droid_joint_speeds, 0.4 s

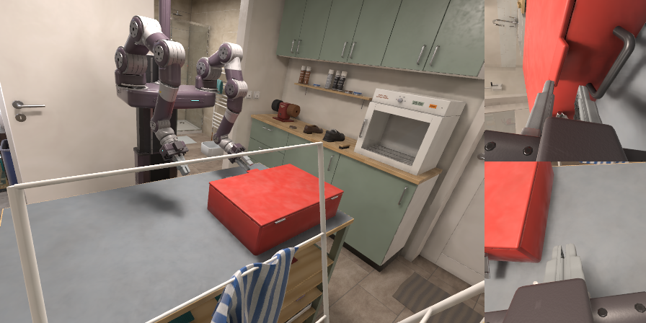R joints -13 43 59 96 1 -68 0, 427 -104 1029, 74 17 -65, 22 -98 0, 4. L joints 12 58 87 56 1 -89 -90, 389 263 976, 90 21 -39, -38 -8 -92, 29. Torso joints 972. Base. Camera 1220 -514 1462, -69 61 -38, 61 78 13

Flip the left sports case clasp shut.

[0.00, 0.00, 0.00, 0.00, 0.00, 0.00, 0.00, 0.93, 0.15, 0.05, 0.03, -0.01, 0.05, -0.05, 0.03, 0.80, 0.000, 0.000, 0.000, 0.000]
